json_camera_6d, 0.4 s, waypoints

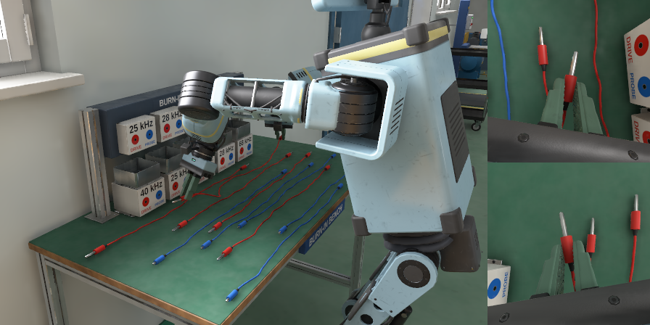R 153 -108 1814, 13 64 76, 97 8 -24, 12. L -172 97 1317, -37 93 4, -66 -29 69, 12. Base. Camera 624, 0 -94 -35
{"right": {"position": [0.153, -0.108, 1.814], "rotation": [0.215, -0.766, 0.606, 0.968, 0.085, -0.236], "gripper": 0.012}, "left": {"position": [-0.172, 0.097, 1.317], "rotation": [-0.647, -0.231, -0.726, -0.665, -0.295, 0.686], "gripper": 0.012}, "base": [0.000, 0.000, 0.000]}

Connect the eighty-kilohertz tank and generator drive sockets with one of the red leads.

{"right": {"position": [0.132, -0.145, 1.761], "rotation": [-0.181, -0.764, 0.620, 0.979, -0.083, 0.184], "gripper": 0.001}, "left": {"position": [-0.132, 0.048, 1.370], "rotation": [-0.848, -0.312, -0.428, -0.273, -0.435, 0.858], "gripper": 0.000}, "base": [0.000, 0.000, 0.000]}
